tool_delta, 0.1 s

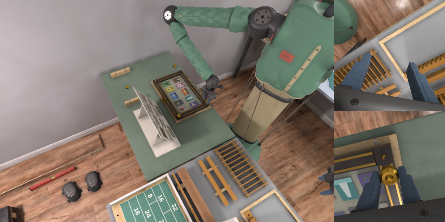R 304 1168 881, 0 100 0, 46 0 -89, 29. L 722 934 215, 0 100 0, -30 0 -95, 58. Base. Camera 1267, 0 83 56, 100 -1 0

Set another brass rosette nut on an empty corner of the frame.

R511492499500500500496 L500500500 B500500500
